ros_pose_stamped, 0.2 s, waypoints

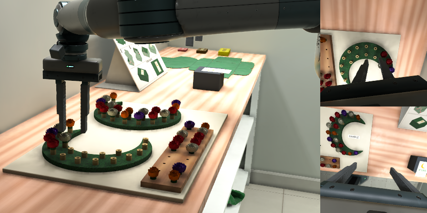R 516 -301 1103, 0 0 -100, 0 -100 0, 128. L 671 278 953, 1 0 -100, 97 22 1, 40. Base. Camera 178 1230 1317, 27 -92 -28, -96 -29 4
right_pose: {position: {x: 0.5157, y: -0.3005, z: 1.1030}, orientation: {x: 1.000, y: 0.000, z: -0.001, w: 0.000}}
right_gripper: {position: 0.1280}
left_pose: {position: {x: 0.6712, y: 0.2776, z: 0.9529}, orientation: {x: 0.623, y: 0.782, z: 0.002, w: 0.003}}
left_gripper: {position: 0.0398}
base: {forward: 0.0000, left: 0.0000, turn_left: 0.000}

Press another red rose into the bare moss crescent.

right_pose: {position: {x: 0.5160, y: -0.3005, z: 1.1028}, orientation: {x: 1.000, y: 0.000, z: -0.001, w: 0.001}}
left_pose: {position: {x: 0.6133, y: 0.2491, z: 0.9538}, orientation: {x: 0.571, y: 0.821, z: 0.000, w: 0.000}}
base: {forward: -0.0001, left: 0.0000, turn_left: 0.000}
